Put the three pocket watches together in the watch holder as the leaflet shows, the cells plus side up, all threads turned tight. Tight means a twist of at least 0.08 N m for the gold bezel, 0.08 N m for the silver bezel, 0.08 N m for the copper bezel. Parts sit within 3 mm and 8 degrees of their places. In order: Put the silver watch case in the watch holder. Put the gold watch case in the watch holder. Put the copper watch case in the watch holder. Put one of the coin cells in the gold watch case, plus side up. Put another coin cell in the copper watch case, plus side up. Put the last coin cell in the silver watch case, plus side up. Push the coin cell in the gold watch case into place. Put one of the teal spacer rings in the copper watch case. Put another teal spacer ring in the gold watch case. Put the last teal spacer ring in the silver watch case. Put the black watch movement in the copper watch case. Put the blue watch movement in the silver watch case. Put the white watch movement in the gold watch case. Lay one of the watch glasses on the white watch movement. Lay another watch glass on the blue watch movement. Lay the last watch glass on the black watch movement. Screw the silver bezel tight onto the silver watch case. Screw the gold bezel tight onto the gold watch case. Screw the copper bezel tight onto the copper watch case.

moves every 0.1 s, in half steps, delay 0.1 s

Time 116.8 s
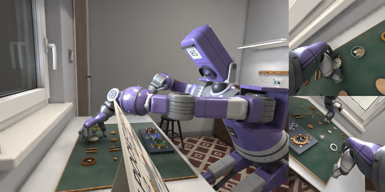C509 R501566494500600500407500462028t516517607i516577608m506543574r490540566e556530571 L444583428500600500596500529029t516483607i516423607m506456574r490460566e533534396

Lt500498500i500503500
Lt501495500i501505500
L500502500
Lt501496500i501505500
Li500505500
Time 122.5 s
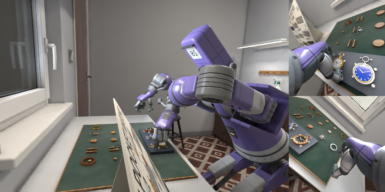C509 R501566494500600500407500462028t516517607i516577608m506543574r490540566e556529571 L519579415500600500554500584027t516482606i517424608m506456573r490460566e548512366

L473462499500508500500t500501500i500499499
L451462498500526500500
L430474496500546500500
L418486495500562500500i499499500e522504469
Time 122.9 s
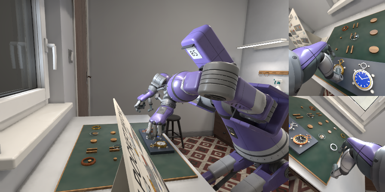C509 R501566494500600500407500462028t516517607i516577608m506543574r490540566e556529571 L509572414500600500568500574028t516483606i517423607m506456574r490460566e551510363

L416494496500570500500e523510465
L418498497499574502500t500501500e520518466
L416502496499576502500e516528467
L416508496502576501500e510534474
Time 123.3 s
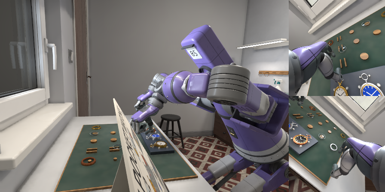C509 R501566494500600500407500462028t516517607i516577608m506543574r490540566e556529571 L492571414501600499595500531029t516483607i516423607m506456574r490460566e554513357

L416512496502576501500e503536482
L424516497501574502500e499532489
L438516497501570502500
L457520498501558502500
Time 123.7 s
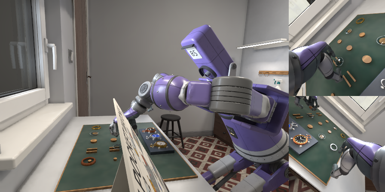C509 R501566494500600500407500462028t516517607i516577608m506543574r490540566e556529571 L478573413501600499599499486029t516483607i516423607m506456574r490460566e554518355

L471520498501542502500
L485514500501522502500
hold
hold
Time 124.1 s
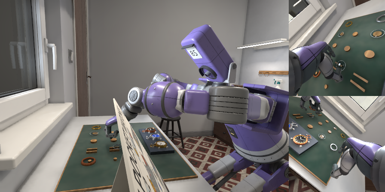C509 R501566494500600500407500462028t516517607i516577608m506543574r490540566e556529571 L473576413500600500592500461029t516483607i516423607m506456574r490460566e553524355

L500500500500500500500
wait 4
L502500501
L504500501
hold
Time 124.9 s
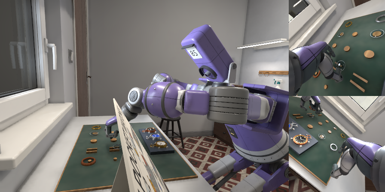C509 R501566494500600500407500462028t516517607i516577608m506543574r490540566e556529571 L473576413499600500592501461029t516483607i516423607m506456574r490460566e553524355

hold
hold
L501520498501500498500
L501536498
L501538498
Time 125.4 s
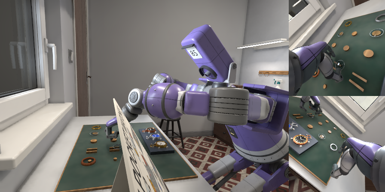C509 R501566494500600500407500462028t516517607i516577608m506543574r490540566e556529571 L474579413500600500592500461029t516483607i516423607m506456574r490460566e553524355

L500524500
L500512500
L500504500
hold
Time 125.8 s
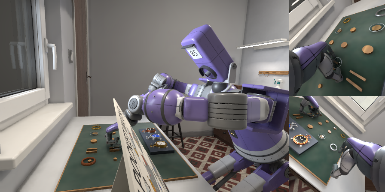C509 R501566494500600500407500462028t516517607i516577608m506543574r490540566e556529571 L474583413500600500592500461029t516483607i516423607m506456574r490460566e552527354

Lt500498500i500503501
Lt500495500i500505501
L500502500i501505500
Lt501496500i501505500
Li501505500
Lt500502500i500501500
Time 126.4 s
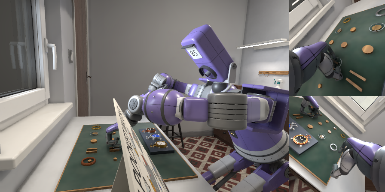C509 R501566494500600500407500462028t516517607i516577608m506543574r490540566e556529571 L474584413500600500592500461022t516479607i517428608m506456574r490460566e552527354

Lt499500499i500502498m500500499
Lt499498499i500503498m500500497r500500498
Lt500498499r500500497
Lt501496499i501505499m500500497r500500497
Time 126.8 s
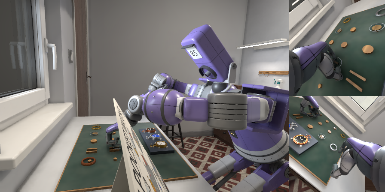C509 R501566494500600500407500462028t516517607i516577608m506543574r490540566e556529571 L473584413500600500592500461022t516480606i517429607m506456573r490460565e552527354

Lt501495499i501506499m500500497r500500497
Li501507498m500500497r500500497
Lt500494498m500500497r500500497
hold
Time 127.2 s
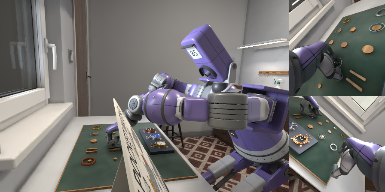C509 R501566494500600500407500462028t516517607i516577608m506543574r490540566e556529571 L474583413500600500592500461021t517479607i517429608m506456569r490460561e552527354

Lm500500497r500499497
L500500500
L502490501m500500497
L508476500m500499498r500499499e505484497
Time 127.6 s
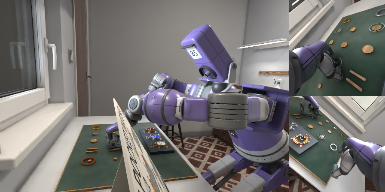C509 R501566494500600500407500462028t516517607i516577608m506543574r490540566e556529571 L474583413500600500592500461021t517479607i517429608m506456565r490459557e552527354

L535460502500504500500e521470483
L568454503500506500500
L594460504500510500500m500499499r499499499
L609472505500512500500
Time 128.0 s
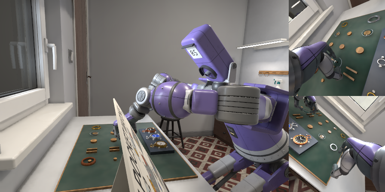C509 R501566494500600500407500462028t516517607i516577608m506543574r490540566e556529571 L486575413500600500590500457022t517479607i517429608m506455563r490458557e560522348

L615482504501514498500e566492452
L618490503501516498500e567492457
L612502503501514498500
L596514505499512498500
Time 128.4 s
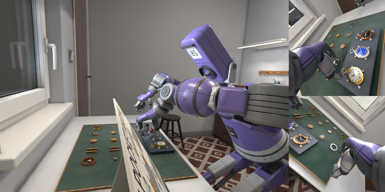C509 R501566494500600500407500462028t516517607i516577608m506543574r490540566e556529571 L507572414499600500586501450022t517479607i517429608m506454563r489457556e570521341

L565524504499508498500
L533528501501504498500
L513520499
hold
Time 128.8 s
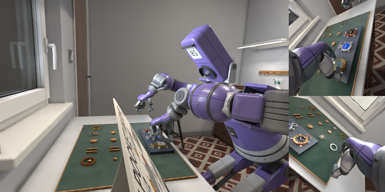C509 R501566494500600500407500462028t516517607i516577608m506543574r490540566e556529571 L518577414500600500584500446022t517479607i517429608m506454563r489457556e577524336

hold
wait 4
L498500499
hold
hold
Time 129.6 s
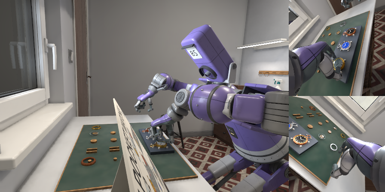C509 R501566494500600500407500462028t516517607i516577608m506543574r490540566e556529571 L518577414500600500584500446022t517479607i517429608m506454563r489457556e577524336

hold
L499502502
L499506502
L500508500
L502506501t499496498i501506498
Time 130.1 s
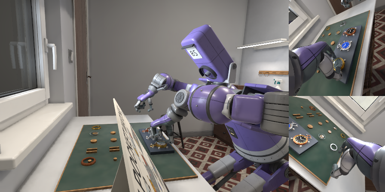C509 R501566494500600500407500462028t516517607i516577608m506543574r490540566e556529571 L518578415500600500584500446022t517479607i517429608m506454563r489457556e577524337

Lt500499500i501502500
L500502500t500501500i500499500
Lt500502500
Lt500503500i499497500
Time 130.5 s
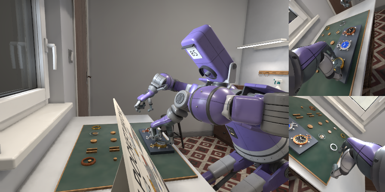C509 R501566494500600500407500462028t516517607i516577608m506543574r490540566e556529571 L518579415500600500584500446022t517479607i517429608m506454563r489457556e577525337

Li499495500m500501504r500501504
Lm500502507r501502506
Lm500502507r501502507
Lm500500506r500501505
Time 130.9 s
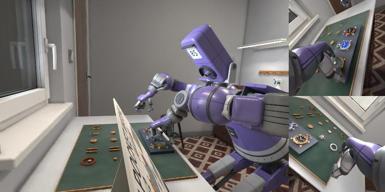C509 R501566494500600500407500462028t516517607i516577608m506543574r490540566e556529571 L518579415500600500584500446027t517482607i516424608m506456568r490459561e577525337

Lm500500505r500500504
hold
hold
R478500483 L499478487
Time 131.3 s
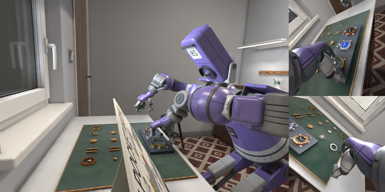C509 R501566494500600500407500462028t516517607i516577608m506543574r490540566e556529571 L518579415500600500584500446027t517482607i516424608m506457574r490459565e577525337

R454498466500498500500 L500458471t499503500i500498499
R430500446500494500500 L499452439500498500500t498505503i499496503
R418502439500492500500 L500462415500496500500e569500476
R413506433500492500500 L500472400500496500500
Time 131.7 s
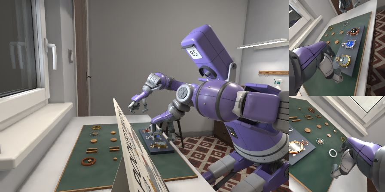C509 R488566485500600500409500459028t516517607i516577608m506543574r490540566e543526563 L518570404500600500585500447033t515486609i515420610m506457574r490459566e587524333

R411506433500494500500 L500480394500494500500
R409508432499494502500 L500486392498494499500
R411510433499494502500 L500488394498494499500
R411512433499494502500e442494421 L500492398500494500500
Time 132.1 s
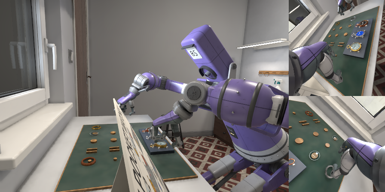C509 R470568471501600500411501455028t516517607i516577608m506543574r490540566e529524548 L518567382500600500587500450034t515487610i515420611m506457574r490459566e601528329

R411512433499492502500e447494416 L500496406500494500500
R411512435499492502500 L500498427
R411516435499494502500 L499500448
R415520436499494502500 L500502473498498499500
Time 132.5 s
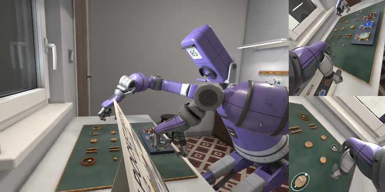C509 R452571457501600500413501450028t516517607i516577608m506544574r490540566e518525529 L518566366500600500588500452034t515487610i515420611m506457574r490459566e607531328

R425524443499494502500
R443526459499494502500
R464526475
R481516488
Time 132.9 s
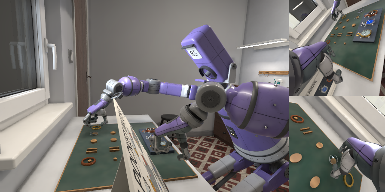C509 R440575448501600500415501447028t516517607i516577608m506544574r490540566e514528515 L518566365500600499588500453034t515487610i515420611m506457574r490459566e608531328

hold
hold
hold
R500518500
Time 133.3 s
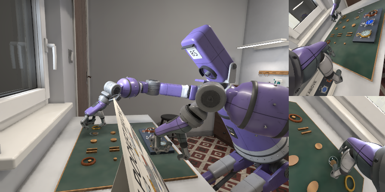C509 R439577447500600500415500447028t516517607i516577608m506544574r490540566e513529512 L518566365500600499588500453034t515487610i515420611m506457574r490459566e608531328

R500534500
R499538502 L498500499
R499524502
R500514500
